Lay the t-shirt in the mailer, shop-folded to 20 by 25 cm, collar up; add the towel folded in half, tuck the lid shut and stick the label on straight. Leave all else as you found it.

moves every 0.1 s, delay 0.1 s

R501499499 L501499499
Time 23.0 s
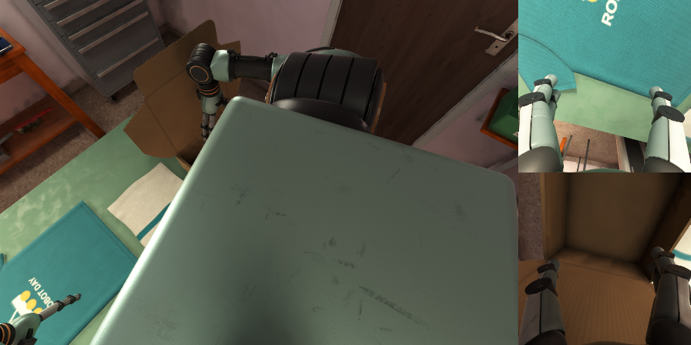C564 R465659375500600500464500407126t500425646i512574647m488574647e541592354 L364684224500600500536500593126t500575645i512426647m488426647e437617195 E431564

E508499
E530496
E561491
E594486
E621482
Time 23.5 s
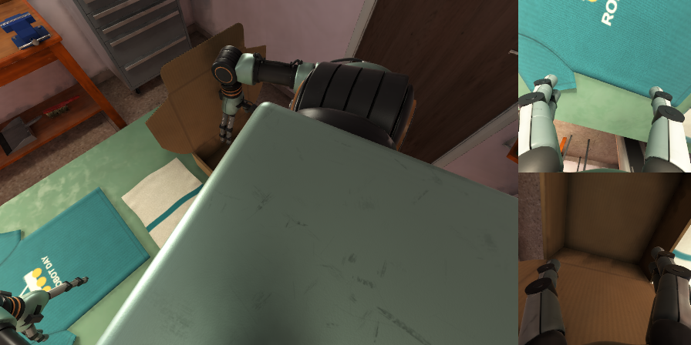C563 R480659377500600500454500411126t500425646i512574647m488574647e554592348 L363684239500600500546500589126t500575645i512426647m488426647e433617202 E437563

E641480
R500498498 E648479
E643480
E625482
E599486
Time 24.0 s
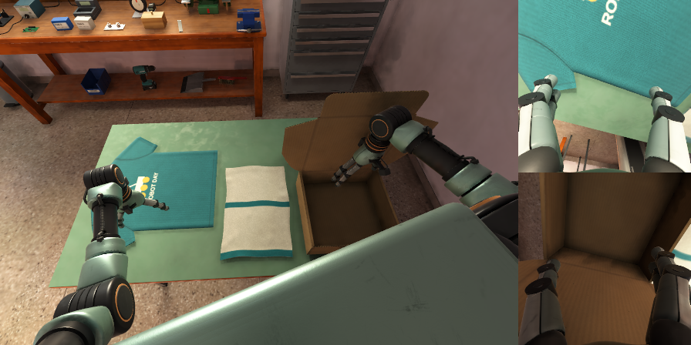C557 R588661346500600500404500471126t500425646i512574647m488574647e619594273 L407686333500600500596500529126t500575645i512426647m488426647e430619258 E483557

E566490
hold
hold
hold
hold
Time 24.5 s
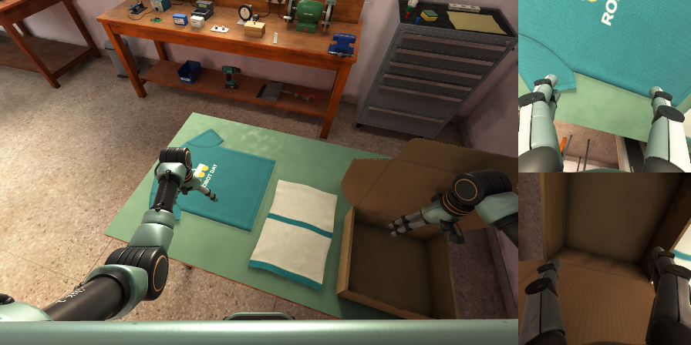C554 R617662315500600500400500500126t500425646i512574647m488574647e625595236 L440687355500600500600500500126t500575645i512426647m488426647e440619276 E500554

hold
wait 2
B501503499
B503509496
B505518492
B507527488
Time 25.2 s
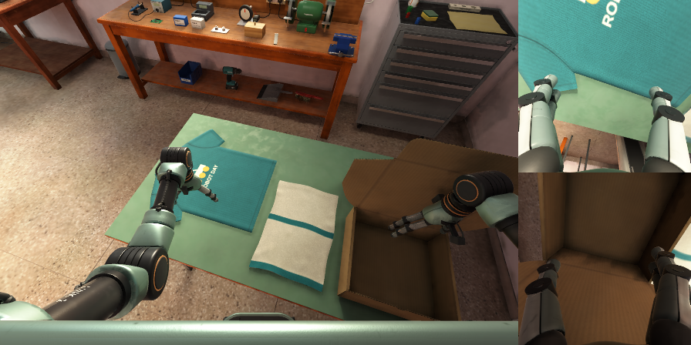C554 R616662315500600500400500500126t500425646i512574647m488574647e624595236 L440687355500600500600500500126t500575645i512426647m488426647e439619276 E500554

B510537485
B513545481
B515550479
B517556476
B518559474
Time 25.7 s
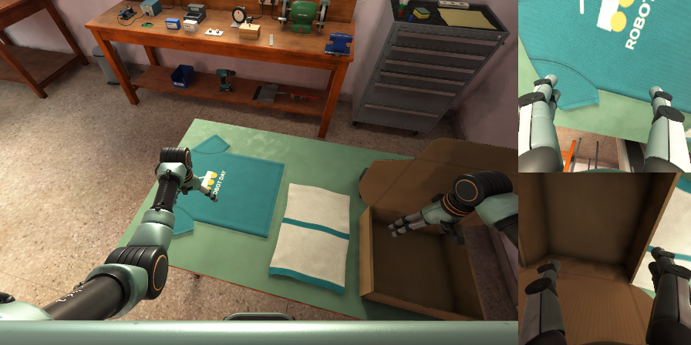C554 R617662315500600500400500500126t500425646i512574647m488574647e627595237 L440687356500600500600500500126t500575645i512426647m488426647e442619275 E500554

B519563472
B519564472
B519565472
B519565472
B519563473
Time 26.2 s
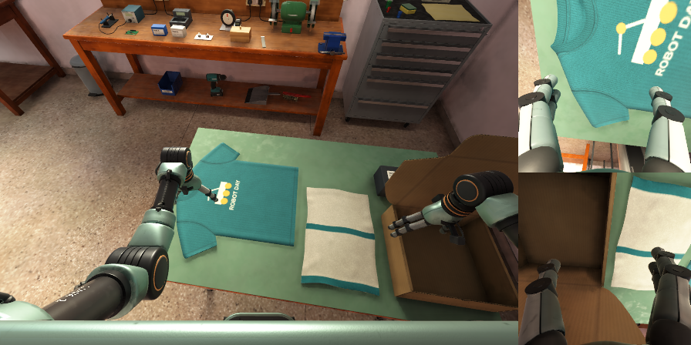C554 R617662315500600500400500500126t500425646i512574647m488574647e625595236 L440687355500600500600500500126t500575645i512426647m488426647e440619276 E500554

B518560474
B516553477
B514549479
B512541482
B510533486
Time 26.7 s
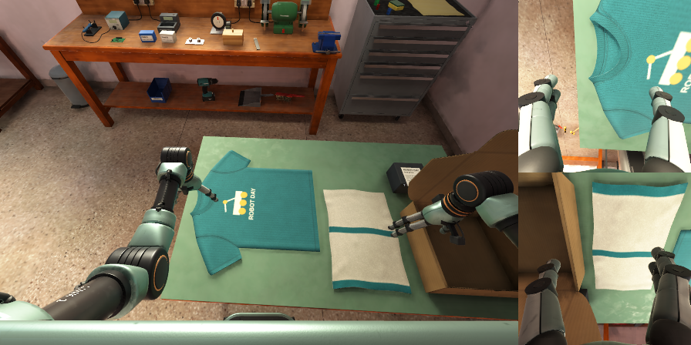C554 R618662315500600500400500500126t500425646i512574647m488574647e628595236 L441687355500600500600500500126t500575645i512426647m488426647e443619275 E500554

B507525490
B504517493
hold
hold
hold
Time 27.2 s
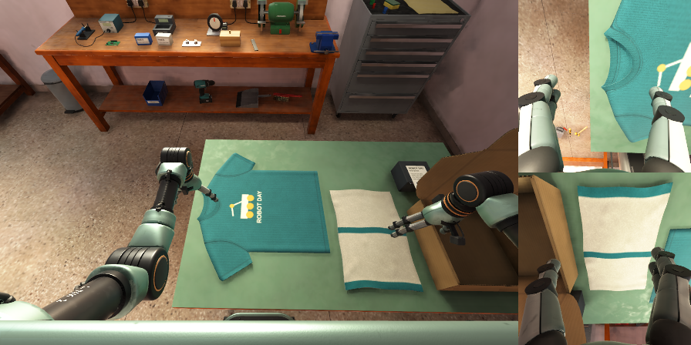C554 R618661314500600500400500500126t500425646i512574647m488574647e626595235 L441687355500600500600500500126t500575645i512426647m488426647e441619276 E500554

hold
hold
L497500500
hold
hold
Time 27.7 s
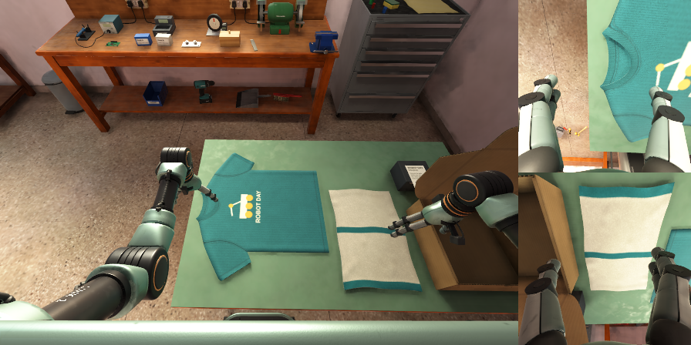C554 R617662315500600500400500500126t500425646i512574647m488574647e625595236 L440687355500600500600500500126t500575645i512426647m488426647e440619276 E500554

hold
hold
hold
R499498499 L499499499
Re502502501 Le500504501
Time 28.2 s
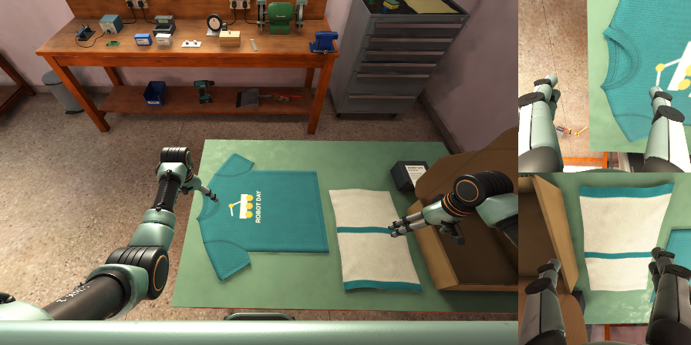C554 R617662315500600500400500500126t500425646i512574647m488574647e625595236 L440687355500600500600500500126t500575645i512426647m488426647e440619276 E500554

Re505502501 L499498499e500509500
R499498499e507501502 Le500513500
Re509501502 Le500515501
Re510500502 Le500517501
Re511498503 Le500519501
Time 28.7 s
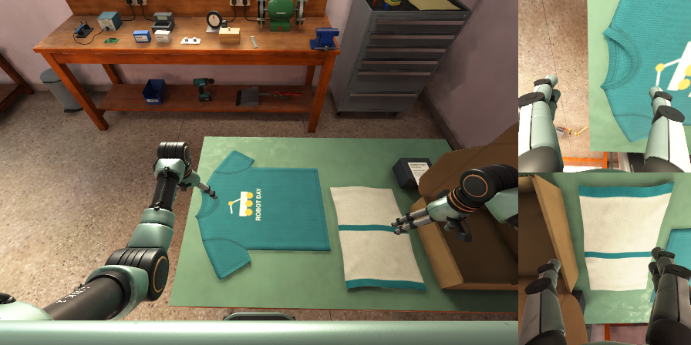C554 R617656315500600500400500500126t500425646i512574647m488574647e628589236 L440681355500600500600500500126t500575645i512426647m488426647e440619276 E500554

Re511497503 Le500519502
Re511495504 Le500518503
Re510493504 Le500517503
Re509491504 L499500499e500516503
Re507490504 Le500513503
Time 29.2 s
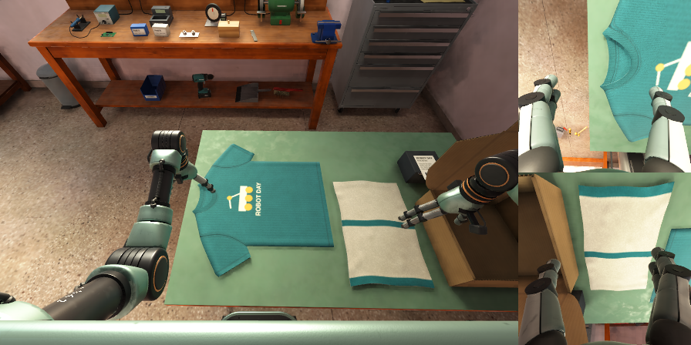C554 R617645315500600500400500500126t500425646i512574647m488574647e635575238 L440670355500600500600500500126t500575645i512426647m488426647e440618276 E500554

R499499498e506490504 Le500511503
Re504491503
L499500499
Re501499501
L499500499
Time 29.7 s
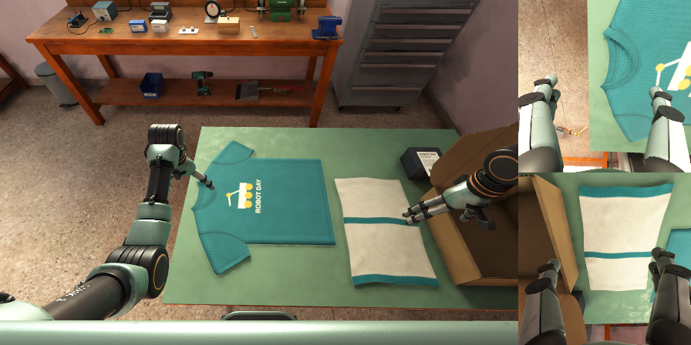C554 R617640315500600500400500500126t500425646i512574647m488574647e638564240 L440665355500600500600500500126t500575645i512426647m488426647e440619276 E500554

hold
hold
hold
R496500503500504500500t500501500i500499500m500499500 L500499502500504500500t500499500i500501500m500501500
R491502509500507500500t500507503i500495502m500495502 L501499505500507500500t500493503i500505502m500505502
R487503513501509500500t500502500i500498500m500498500 L502498506500509500500t500498500i500502500m500502500
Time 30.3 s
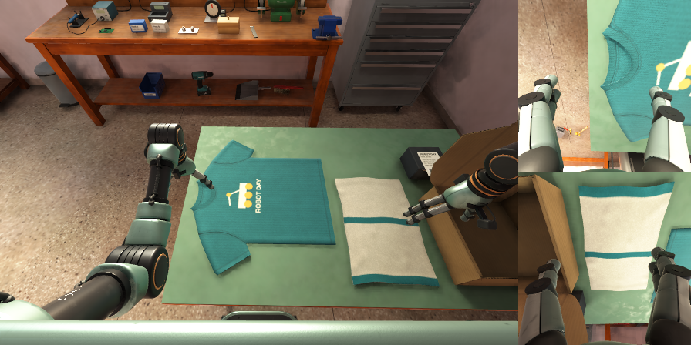C554 R617640316500600500400500502126t500425646i512574647m488574647e637569240 L440665356500600500600500497126t500575645i512426647m488426647e440619277 E500554

R487503514500509499500t500507503i500495502m500495502 L501498506500509500500t500493502i500506502m500506502
R484503518500512499500t500501498i500498499m500498499 L501498508501512500500t500499498i500502499m500502499
R479505523500515499500t500508502i500494502m500494502 L502498510501515499500t500492502i500507502m500507502
R477506525500517499500t500497498i500502499m500502499 L503498511500516499500t500502499i500498499m500498499
R476506526500517500500t500500499i500501499m500501499 L503497512500517500500t500499500i500501500m500501500
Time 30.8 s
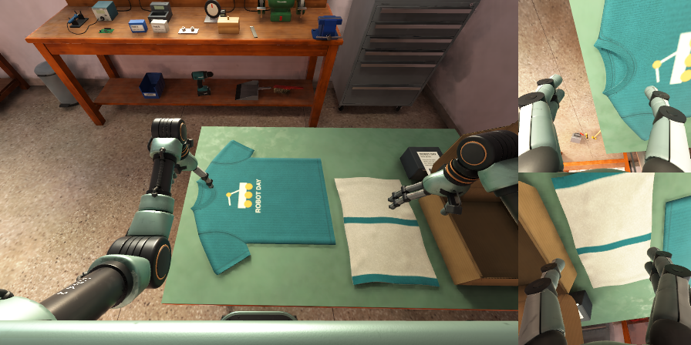C554 R609642326500600500403500524119t500432647i512568648m488568648e620600248 L442664360500600500597500476119t500568647i512432648m488432648e441616281 E500554

R477505526501516500500t500508501i500494501m500494501 L503497511500517500500t500490501i500507501m500507501
R477505525501516499500t500503499i500497499m500497499 L503497510500517500500t500498499i500502499m500502499
R478505523500516499500t500503499 L503497510500516500500t500498499i500501499m500501499
R478506524500516500500t500500498i500498498m500498498 L503497510501516500500t500501498i500500498m500500498
R479506523500515500500i500498499m500498499 L503498509501515500500i500502499m500502499
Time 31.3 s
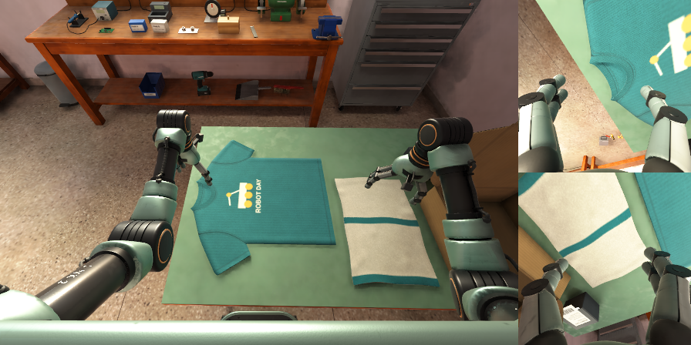C554 R596646340500600500415500553111t500436646i512564648m488564648e597614265 L444663367500600499585500447111t500564647i512436648m488436648e442611288 E500554

R478505522501516499500t500502500i500496500m500496500 L503498509500515500500t500498499i500505499m500505499
R479505521501515499500t500503500i500495500m500495500 L503497509500515500500t500497500i500504500m500504500
R480505521501514500500t500506500 L502497508500514500500t500497500i500505500m500505500
R480505521501515500500t500503500i500496500m500496500 L502497508500514500500t500497500i500505500m500505500
R480506520500515500500t500504500i500496500m500496500 L502497508500515500500t500495500i500505500m500505500
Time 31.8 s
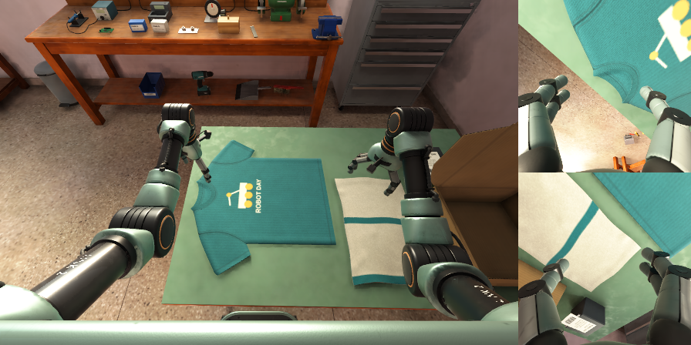C554 R585650353500600500434500575102t500440646i512559647m488559647e582615276 L446662372500600500566500425103t500561646i512441647m488441647e444607292 E500554

R480506520500514500500t500507500i500495500m500495500 L502497507501514500500t500492500i500505500m500505500
R480505520501513500500t500504500 L502497507501514500500t500495500i500505500m500505500
R481505518501513500500t500507500i500495500m500495500 L502498506500513500500t500493500i500505500m500505500
R481505518500514500500t500503500i500495500m500495500 L502497506500513500500t500497500i500505500m500505500
R481505518500514500500t500507500i500495500m500495500 L502497506500514500500t500494500i500505500m500505500
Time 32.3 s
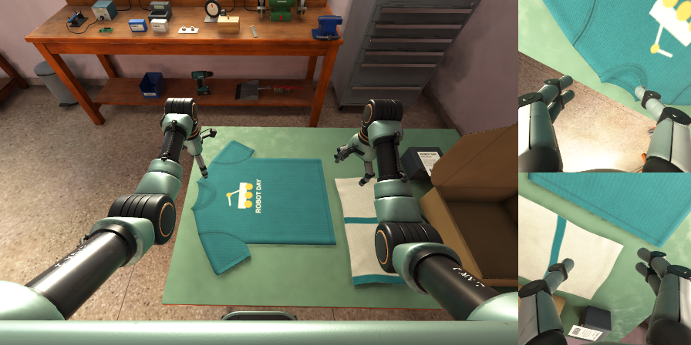C554 R575653364500600500456500590090t500446646i512553647m488553647e570611286 L447662377500600500544500410088t500553646i512448647m488448647e444602297 E500554

R481505518501513499500t500502500i500495500m500495500 L502497506500514500500t500497500i500505500m500505500
R481505517501512499500t500506500i500495500m500495500 L502497506500512500500t500498500i500505500m500505500
R481505517501513500500t500502500i500495500m500495500 L502497506501512500500t500497500i500505500m500505500
R482505516501513500500t500507500i500495500m500495500 L501498505501512500500t500498500i500505500m500505500
R483505515501512500500t500503500i500495500m500495500 L501497504500512500500t500495500i500505500m500505500
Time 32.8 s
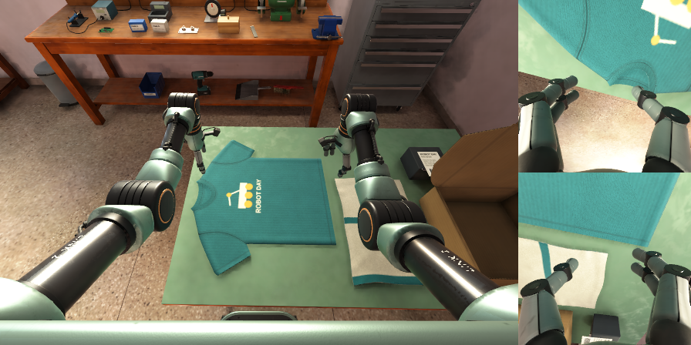C554 R564657374500600500480500598076t500453646i512546647m488546647e562604295 L448661381500600500520500402076t500548646i512455646m488455646e445597301 E500554

R483505515500512500500t500507500i500495500m500495500 L502497503500512500500t500492500i500505500m500505500
R484505514500511500500t500501500i500495500m500495500 L502498503500512499500t500497500i500504500m500504500
R488502509501507500500i500499500m500499500 L501498502500508500500t500496500i500503500m500503500
Rt500509498i500492499m500492499 Lt500496500i500504500m500504500
Rt500501500i500498500m500498500 Lt500499500i500501500m500501500
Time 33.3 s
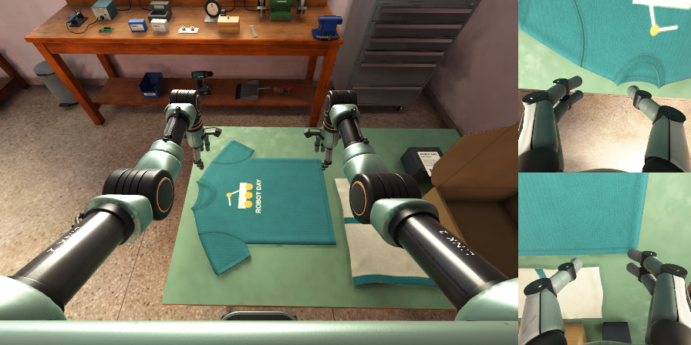C554 R556660382501600499500501600065t500458646i512540647m488540647e557593303 L449660384500600500500500400064t500542646i512461646m488461646e445592304 E500554

Rt500506500i500495500m500495500 Lt500495500i500504500m500504500
Rt500498500i500501500m500501500 Lt500499500i500499500m500499500
Rt500499500i500501500m500501500
L499499497t500501500
R500498497 L499498496i500499500m500499500
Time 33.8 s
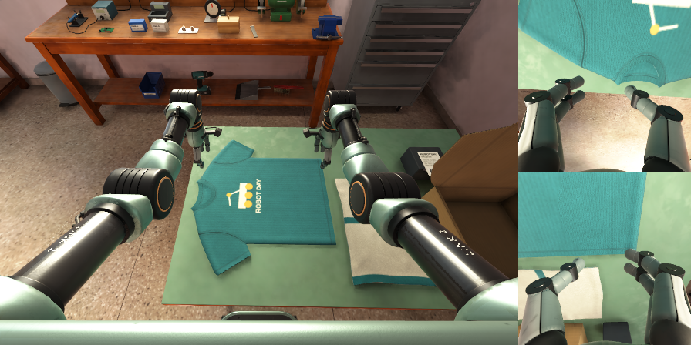C554 R556660383500600500500500600057t500463645i512536646m488536646e557594303 L449660384500600500499500400057t500538646i512463647m488463647e445592304 E500554

R500497496
hold
hold
hold
R500500499 L500499498
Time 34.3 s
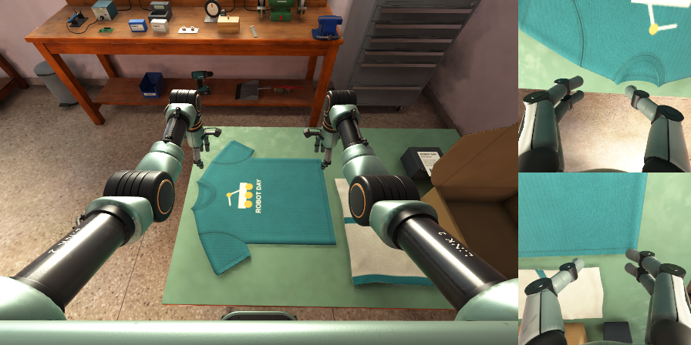C554 R556660382500600500500500600059t500461645i512537646m488537646e557595302 L449660383500600500499500400059t500539646i512462646m488462646e445593304 E500554

R500505498e500502503 L500505498e499502503
R500513498e500511503 L500513498e499510503
R500520498e500516503 L500520498e499515503
R500523499e500515503 L500523499e499515503
R500521499e500515503 L500521499e499515503
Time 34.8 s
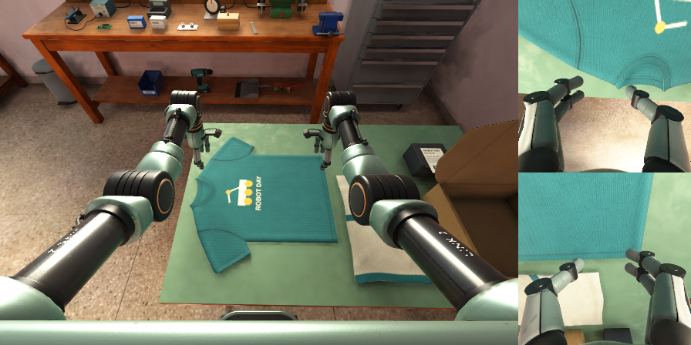C554 R556661382500600500500500600059t500461645i512537646m488537646e557593302 L449661383500600500499500400059t500539646i512462646m488462646e445592304 E500554

R500519498e500517502 L500519498e499517502
R500514498e500518502 L500514498e499518501
R500507497e500513502 L500507497e499513501
L500500498
hold
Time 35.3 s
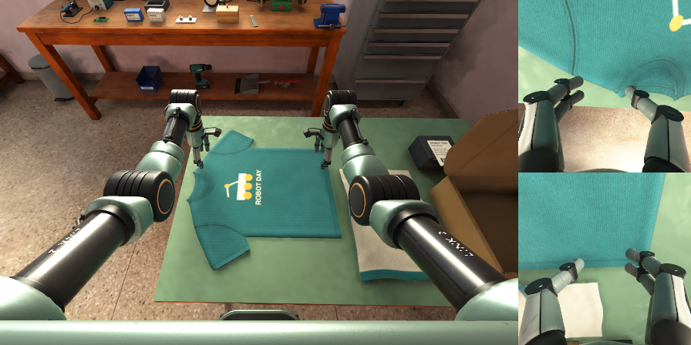C554 R556660382500600500500500600059t500461645i512537646m488537646e557594302 L449660383500600500499500400059t500539646i512462646m488462646e445593303 E500554

hold
hold
hold
R500503499e500500503 L500503498e499500502
R500509499e500506503 L500509498e499507502
R500513498e500512503 L500513498e499512502
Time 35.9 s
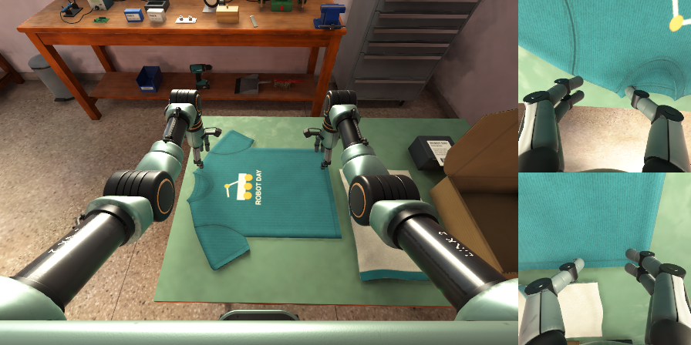C554 R556660382500600500500500600059t500461645i512537646m488537646e557594302 L449660383500600500499500400059t500539646i512462646m488462646e445593304 E500554

R500512498e500511502 L500512498e499510502
Re500504502 Le499503502
hold
L500498498
hold
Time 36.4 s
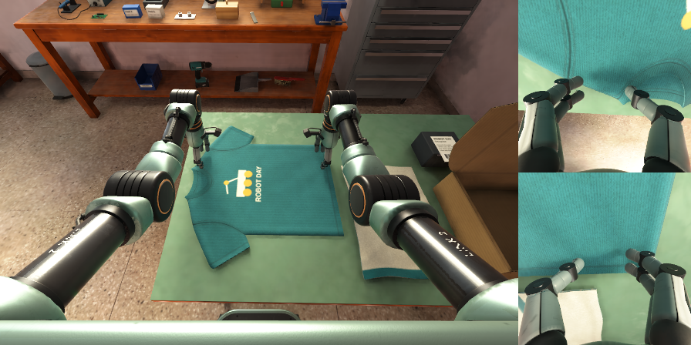C554 R556660382500600500500500600059t500461645i512537646m488537646e557595302 L449660383500600500499500400059t500539646i512462646m488462646e445593303 E500554

hold
R502500499t500501500 L503500499t500499500i500501500m500501500
R505501498t500505500i500497500m500497500 L505501500t500495499i500503500m500503500
R506502498t500502500i500498500m500498500 L505501500t500498500
R504502498t500506500i500495500m500495500 L504501499t500493499i500505500m500505500
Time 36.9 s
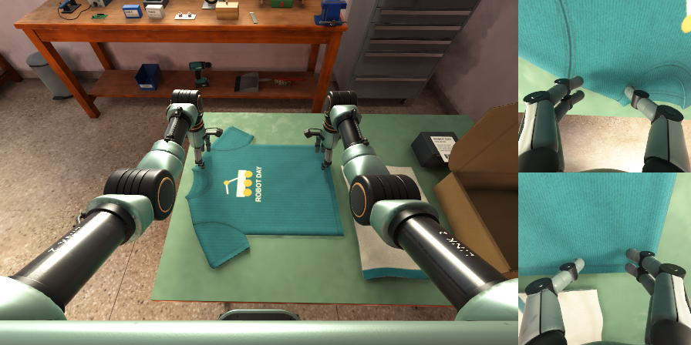C554 R556660382500600500500500600059t500461645i512537646m488537646e558595302 L450660384500600500499500400059t500538646i512462646m488462646e446592304 E500554

R502501498t500499500i500499500m500499500 L502502498t500501500i500501500m500501500
R500501498t500499500 L500502498
R500502498 L499502498
R500502498i500501500m500501500 L499501498
R500502498 L500501498
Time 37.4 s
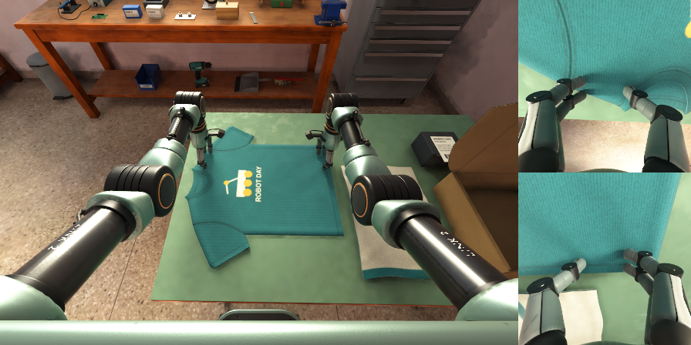C554 R558662382500600500500500600054t500464645i512535646m488535646e558595302 L451662384500600500499500400054t500536645i512465647m488465647e446590305 E500554

R500502498 L500502498
Li500499500
R500501498
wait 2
Rt500503500i500498500m500498500 Lt500497500i500502500m500502500
Rt500510498i500493499m500493499 Lt500490499i500507499m500507499
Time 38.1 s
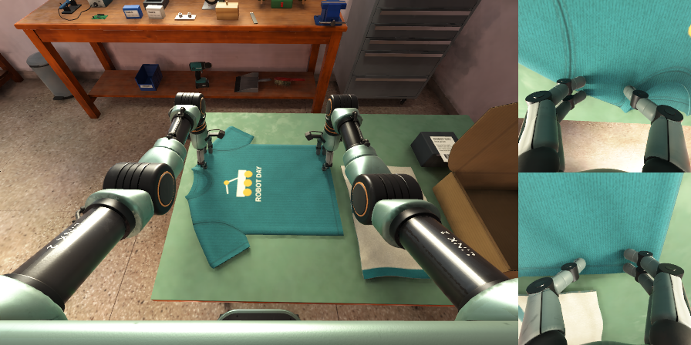C554 R558663383500600500500500600054t500464645i512535646m488535646e558594303 L451663385500600500499500400054t500537645i512465646m488465646e446589306 E500554

Rt500516497i500488498m500488498 Lt500484497i500512498m500512498
Rt500515497i500488498m500488498 Lt500485497i500512498m500512498
Rt500512498i500489499m500490499 Lt500488498i500511499m500510499
Rt500505500i500494500 Lt500495500i500506500
Rt500501501i500497501m500498501 Lt500499501i500503501m500502501
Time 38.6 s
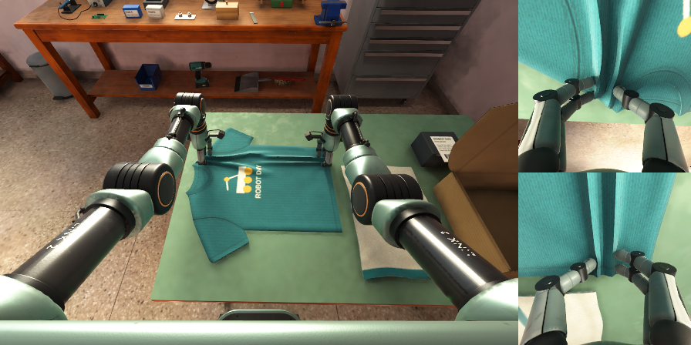C554 R558663382500600500500500600024t500481642i512522644m488522644e558594303 L451663384500600500499500400024t500520643i512478644m488478645e446589306 E500554

Rt500495501i500503501m500503501 Lt500505502i500497501m500497501
Rt500490502i500507502m500507502 Lt500509502i500493501m500493501
Rt500489503i500508502m500508502 Lt500510502i500491502m500492501
Rt500490502i500508502m500508502 Lt500510502i500491502m500492502
Rt500493501i500508501m500507501 Lt500508502i500493502m500496501
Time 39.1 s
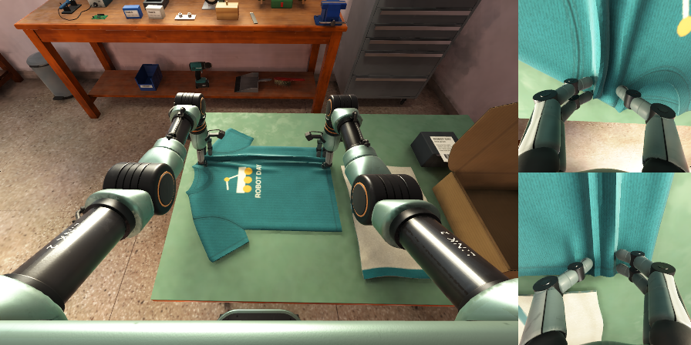C554 R558663382500600500500500600036t500473645i512525646m488525646e558594303 L451663384500600500499500400035t500527645i512474646m488473646e446589306 E500554

Rt500495501m500506501 Lt500506501i500494501
Rt500496501i500506501m500505501
Rt500503500i500498500m500498500 Lt500497499i500502499m500503499
Rt500514497i500489498m500489498 Lt500489497i500508498m500508498
Rt500523492i500481495m500482495 Lt500481495i500514497m500514497
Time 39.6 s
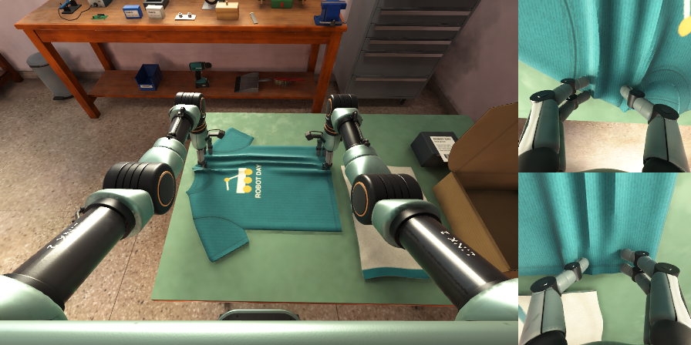C554 R558663383500600500500500600044t500469646i512530647m488529647e558594303 L451663385500600500499500400042t500531645i512471646m488472646e446589306 E500554

Rt500525491i500479494m500480494 Lt500478493i500517496m500516496
Rt500517494i500485496m500485496 Lt500480493i500517496m500516496
Rt500505500i500494500m500494500 Lt500490497i500510498m500509498
Rt500497504i500500502m500499502 Lt500499502i500503501m500503501
Rt500494505i500502503m500502503 Lt500503504i500499502m500499502
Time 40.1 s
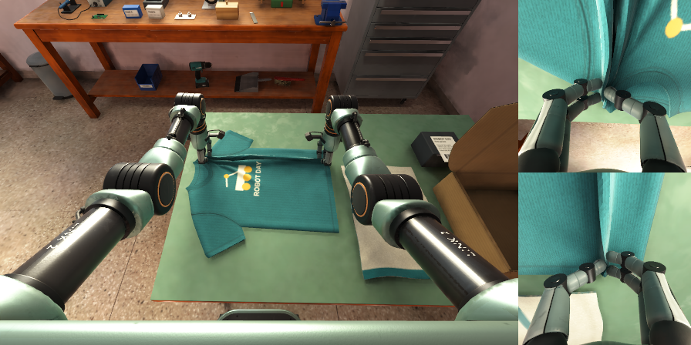C554 R558664382500600500500500600000t500494638i512509642m488509642e558594302 L451663384500600500499500400001t500508639i512489642m488489642e446590305 E500554

Rt500494503i500503502m500503502 Lt500504503i500498502m500498502
Rt500492503i500506502m500506502 Lt500508503i500494502m500494502
Rt500489503i500510502m500510502 Lt500512503i500491502m500491502
Rt500489503i500511502m500511502 Lt500512503i500490502m500490502
Rt500490502i500510502m500510502 Lt500511502i500490502
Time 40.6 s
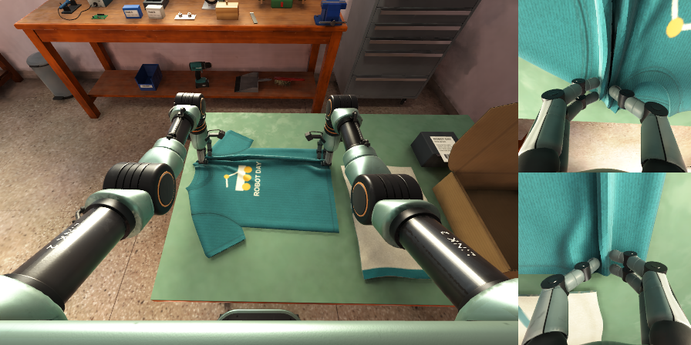C554 R558663382500600500500500600016t500483644i512516645m488516645e558594303 L451663384500600500499500400016t500517644i512484645m488483646e446589306 E500554

Rt500492502i500508502m500508502 Lt500508502i500492502m500494501
Rt500493501i500506501m500506501 Lt500506502i500493502
Ri500505501m500506501 Lt500504501
Rt500502500i500499500m500499500 Lt500497500i500501500m500503500
Rt500512497i500491498m500491498 Lt500487496i500510497m500510497
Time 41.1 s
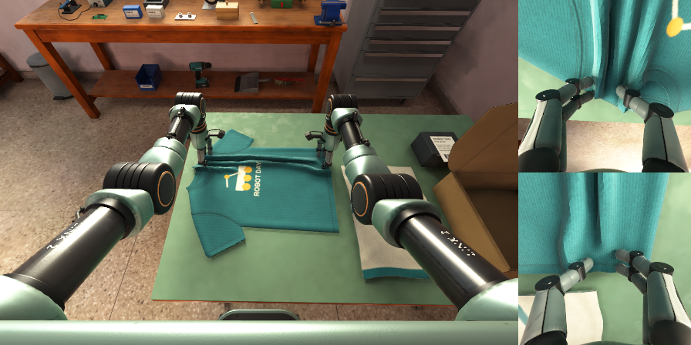C554 R558663382500600500500500600032t500474645i512524646m488524646e558594303 L451663385500600500499500400032t500526646i512476647m488476647e446589306 E500554

Rt500522492i500484495m500483495 Lt500479492i500516495m500517495
Rt500526489i500480493m500480493 Lt500479491i500517494m500517494
Rt500516494i500487496m500486496 Lt500489496i500510497m500510497
Rt500504500i500495500m500495500 Lt500498501i500504500m500504500
Rt500498502i500499501m500499501 Lt500501502i500500502m500501501
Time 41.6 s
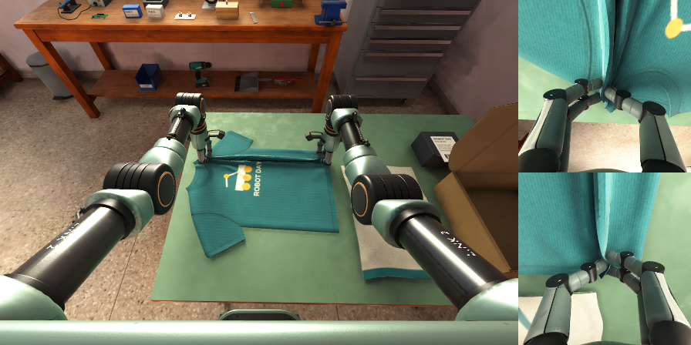C554 R558663382500600500500500600000t500495639i512509642m488509643e558594302 L451663384500600500499500400002t500509640i512490643m488490643e446589305 E500554

Rt500497503i500500502m500500502 Lt500503502i500499502m500500501
Rt500497502i500501501m500501501 Lt500502502m500500501
Rt500494503i500504502m500503502 Lt500502502i500499501m500499501
Rt500493503m500504502 Lt500498500i500501500m500502500
Rt500493503i500505502m500505502 Lt500495498i500504499m500505499
Rt500499501i500501501m500502501 Lt500489496i500509497m500509497
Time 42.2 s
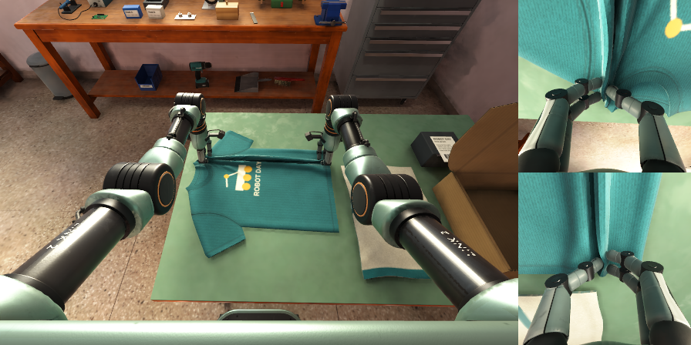C554 R558663382500600500500500600004t500489643i512511645m488510645e558594303 L451663384500600500499500400005t500511643i512489645m488489645e446589306 E500554

Rt500506498i500496499m500496499 Lt500487494i500511496m500511496
Rt500513495i500490497m500491497 Lt500488495
Rt500514494i500489496m500489496 Lt500490496i500508498m500509497
Rt500517491i500486494m500486494 Lt500483491i500513494m500514494
Rt500515493 Lt500482491i500514494m500515494
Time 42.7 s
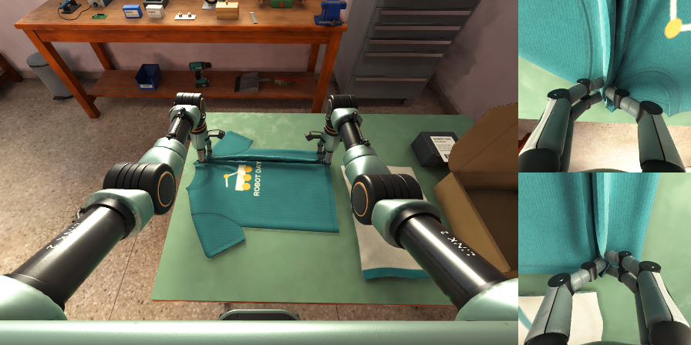C554 R558663382500600500500500600000t500494642i512507644m488507644e558594303 L451663384500600500499500400000t500509643i512492645m488492645e446589306 E500554

Rt500520488i500483492m500483492 Lt500477487i500518491m500519491
Rt500521487i500482491m500482491 Lt500476485i500519490m500520490
Rt500522487m500481491 Lt500476485i500520490
Rt500522486i500482491
Rm500481490
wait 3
R500496498501500500500 L500496497501500500500
R501491497502500500500 L499491495502500500500
R501487496503500500500 L499487493503500500500
R501484496504500500500 L499484494504500500500
